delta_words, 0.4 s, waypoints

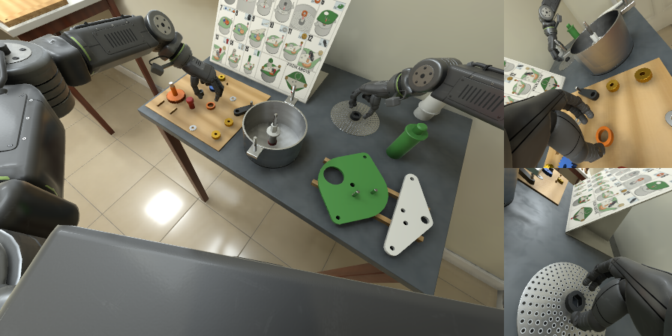R 332 452 465, 0 100 0, -47 0 88, 40, tips 13 13 104, 20 66 105, 5 66 105, -8 34 56, -17 33 50. L -136 436 508, 0 100 0, -100 0 8, 38, tips 13 -14 104, 20 -65 105, 5 -65 106, -9 -34 55, -18 -32 50. Base. Head 10 60. Camera 486, 0 87 50, 100 0 0

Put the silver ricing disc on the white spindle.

R down 19 away 1 tipaway 0 open 1t500500500i500500500m500500500r500500500l500500500 L right 0 open 1t500501501i500500500m500500500r500500500l500500500 B500500500
